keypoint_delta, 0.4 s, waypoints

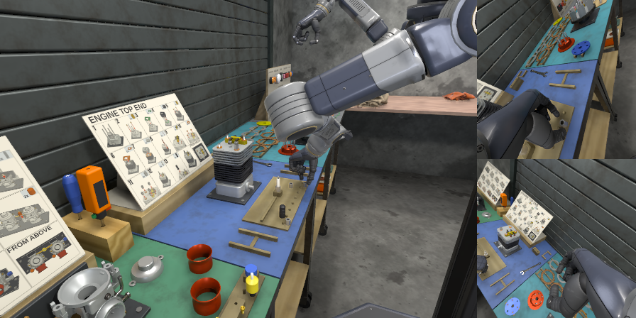R 272 -9 1168, -1 98 -18, -100 0 8, 12, tips 17 28 106, 18 66 108, 7 44 74, -10 41 66, -21 39 59. L 218 425 853, 0 100 0, 42 0 -91, 13, tips 15 -27 125, 15 -66 125, 6 -44 75, -10 -40 66, -22 -39 60. Base. Camera 457, -1 37 93, 100 4 0

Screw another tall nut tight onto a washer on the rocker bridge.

R500500500505500499496500500t501499500i499501500m500500500r500500500l500500500 L500514501499501503503501495t500500500i500500500m500500500r500500500l500500500 B500500500
